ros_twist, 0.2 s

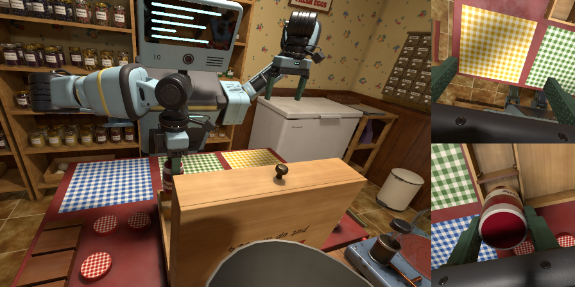R 522 -91 148, 0 0 -100, 100 1 0, 52. L 408 287 321, 0 0 -100, 0 -100 0, 110. Base. Camera 978 -168 468, -83 34 -45, 32 94 11

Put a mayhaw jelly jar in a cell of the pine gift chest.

right_twist: {linear: {x: 0.001, y: 0.002, z: -0.006}, angular: {x: 0.00, y: 0.00, z: 0.00}}
right_gripper: {position: 0.040}
left_twist: {linear: {x: 0.000, y: 0.000, z: 0.000}, angular: {x: 0.00, y: 0.00, z: 0.00}}
left_gripper: {position: 0.110}
cmd_vel: {linear: {x: 0.000, y: 0.000}, angular: {z: 0.00}}
